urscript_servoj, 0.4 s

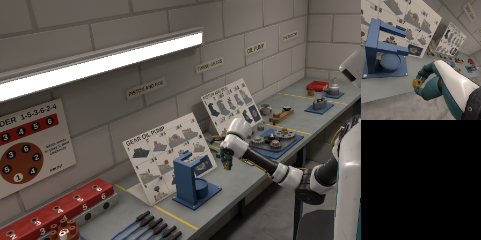R joints 20 27 106 -3 -103 50, 465 -441 989, -1 0 -100, 57 -82 0, 17, tips 15 31 124, 25 64 125, 6 61 124, -10 43 56, -22 42 51. Torso joints 390. Base. Camera 101 715 1695, 40 -83 -38, -91 -40 -9
servoj([0.3457, 0.4741, 1.8559, -0.0487, -1.7940, 0.8738])
rq_move(211)
set_thumb([0.015, 0.031, 0.124])
set_index([0.025, 0.064, 0.125])
set_middle([0.006, 0.061, 0.124])
set_ring([-0.010, 0.043, 0.056])
set_little([-0.022, 0.042, 0.051])
set_torso([0.390])
set_base([0.000, 0.000, 0.0000])

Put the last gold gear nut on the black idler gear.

servoj([0.2113, 0.7944, 1.9357, 0.3531, -1.6202, 0.8582])
rq_move(250)
set_thumb([0.018, 0.044, 0.121])
set_index([0.023, 0.055, 0.123])
set_middle([0.006, 0.058, 0.123])
set_ring([-0.011, 0.043, 0.056])
